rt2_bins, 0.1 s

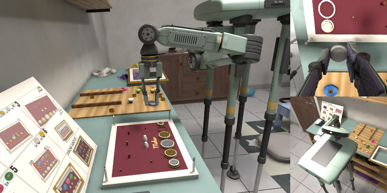R 543 321 115, 0 -1 -100, 100 0 0, 29. Base. Camera 618 1007 383, -7 -93 -35, -99 9 -5

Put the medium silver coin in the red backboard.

0 122 143 123 128 128 128 205 128 128 128
